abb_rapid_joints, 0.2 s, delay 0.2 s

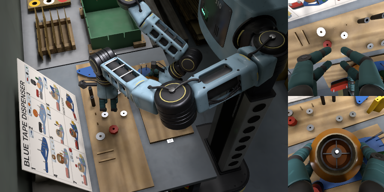R joints 78 -2 -130 118 -139 98 65, 301 -38 70, 58 -21 -79, -34 -94 0, 96, tips 18 -56 132, 19 57 132, -19 55 133, -19 -54 133. L joints 83 20 -101 86 -96 76 -37, 473 39 131, 0 0 -100, -26 -97 0, 19, tips 19 17 131, 19 -18 131, -19 -18 131, -19 17 131. Torso joints 831. Base. Camera 525 728 1063, -15 -59 -79, -97 26 -1
T_ROB_R: MoveAbsJ [77.6,-2.4,-129.9,118.0,-139.1,98.2,65.3], vmax, fine, tool0;
T_ROB_R: g_MoveTo 96.0;
T_ROB_R: Set_thumb [18.4,-55.6,131.8];
T_ROB_R: Set_index [18.6,56.6,132.1];
T_ROB_R: Set_middle [-18.6,54.8,132.6];
T_ROB_R: Set_ring [-18.6,-54.1,133.0];
T_ROB_L: MoveAbsJ [82.6,19.5,-101.2,86.3,-96.3,75.8,-36.7], vmax, fine, tool0;
T_ROB_L: g_MoveTo 18.9;
T_ROB_L: Set_thumb [18.6,17.5,131.1];
T_ROB_L: Set_index [18.6,-17.6,131.0];
T_ROB_L: Set_middle [-18.6,-17.7,130.8];
T_ROB_L: Set_ring [-18.6,17.3,131.3];
Set_torso [830.6];
Set_base [0.0,0.0,0.0];

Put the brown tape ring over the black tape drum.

T_ROB_R: MoveAbsJ [75.5,-3.2,-132.1,114.9,-141.0,96.4,65.8], vmax, fine, tool0;
T_ROB_R: g_MoveTo 81.1;
T_ROB_R: Set_thumb [17.6,-25.6,132.8];
T_ROB_R: Set_index [19.6,8.6,129.1];
T_ROB_R: Set_middle [-17.6,12.8,130.6];
T_ROB_R: Set_ring [-17.6,-15.1,131.0];
T_ROB_L: g_MoveTo 18.8;
T_ROB_L: Set_thumb [18.5,17.4,131.2];
T_ROB_L: Set_index [18.6,-17.5,131.0];
T_ROB_L: Set_middle [-18.6,-17.8,130.8];
T_ROB_L: Set_ring [-18.6,17.6,131.4];
Set_base [-0.2,0.1,0.0];
